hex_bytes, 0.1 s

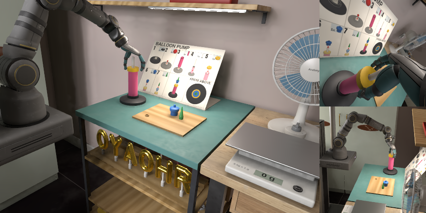R -111 252 1082, 0 100 -1, 100 0 -4, 63, tips 12 1 104, 18 77 106, 3 77 105. Base. Camera 1300, 2 38 93, 100 -5 0

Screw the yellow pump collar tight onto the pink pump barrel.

8017F88048068015AF383800800800800800800800800800800800800
